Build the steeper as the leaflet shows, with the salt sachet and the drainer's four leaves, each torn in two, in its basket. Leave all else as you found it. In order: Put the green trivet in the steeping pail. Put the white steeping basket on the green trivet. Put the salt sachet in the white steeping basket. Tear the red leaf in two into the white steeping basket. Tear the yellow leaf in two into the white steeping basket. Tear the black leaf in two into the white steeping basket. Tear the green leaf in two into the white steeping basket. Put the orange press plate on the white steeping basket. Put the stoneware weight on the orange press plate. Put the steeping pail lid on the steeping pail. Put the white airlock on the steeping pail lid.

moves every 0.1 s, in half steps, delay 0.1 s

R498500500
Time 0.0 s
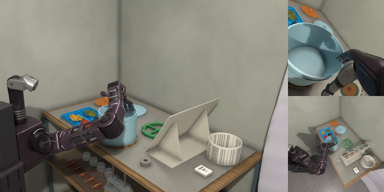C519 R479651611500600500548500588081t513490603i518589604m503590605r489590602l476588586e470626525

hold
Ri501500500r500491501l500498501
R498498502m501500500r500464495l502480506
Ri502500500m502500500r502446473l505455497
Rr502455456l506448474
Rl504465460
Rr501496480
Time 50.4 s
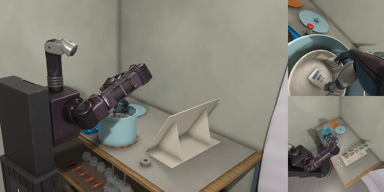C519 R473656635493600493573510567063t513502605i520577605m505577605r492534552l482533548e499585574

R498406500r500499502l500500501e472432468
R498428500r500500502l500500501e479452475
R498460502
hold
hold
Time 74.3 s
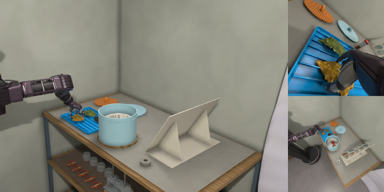C519 R399694697497600499594503534043t512502604i513580605m506537558r492534552l482533547e397617632

Rt500487499m500500503r500500502
Rt500491499i500506499l500500501
Rm500500502r500500502l500500501
Rl500500501
hold
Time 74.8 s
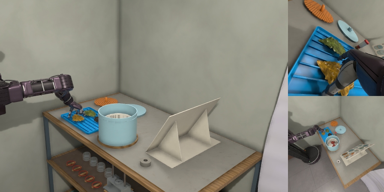C519 R399694697497600499594503534061t512489603i512589604m506537562r492534555l482533549e397617632

Rl501500501
hold
hold
hold
hold
hold
Ri501501500m500500501
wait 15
Ri500501499
hold
hold
Ri500502499
hold
Ri500503499
hold
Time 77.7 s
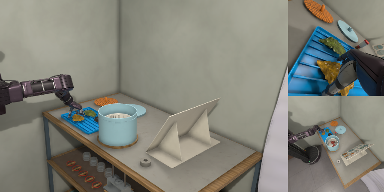C519 R399694697497600499594503534060t512489603i513586605m505537563r492534555l482533550e397617632

hold
hold
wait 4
R496494499
R496474499
R500452498500498500500
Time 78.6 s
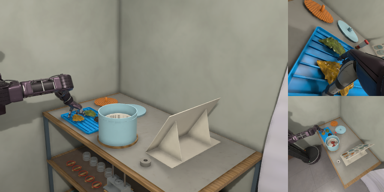C519 R399693697497600499594503534061t512489603i513589604m505537563r492534555l482533550e397617632

R508430489497488504500
R517418479494478507500e526438452
R530418463492466511500
R538424455491458514500
R536438456493460515500
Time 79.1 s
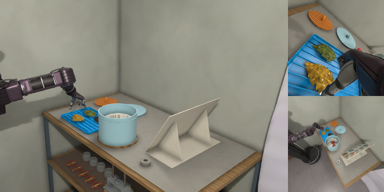C519 R404675691492600494586509551061t512489603i513589604m505537563r492534555l482533550e403605623

R527452467494468511500
R512474484495482505500
R503490496498492502500
hold
R498500500
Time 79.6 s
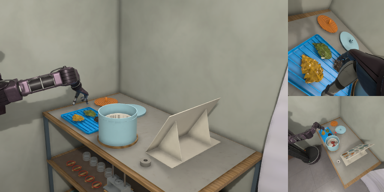C519 R409667685487599488573517566061t512489603i513589604m505537563r492534555l482533550e408601610

hold
hold
R492510507501514496500
R487522514503530495500
R482532519504540491500e482508547
R479536520504546491500e476508556
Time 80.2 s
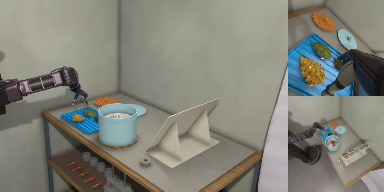C519 R407670687488599491582515555061t512489603i513589604m505537563r492534555l482533550e407602613

R477538520504548489500e470512563
R477540522504548489500e463510568
R477546522504548489500e457514571
R479550520504546489500e455526568
R485554515502534492500e465536552
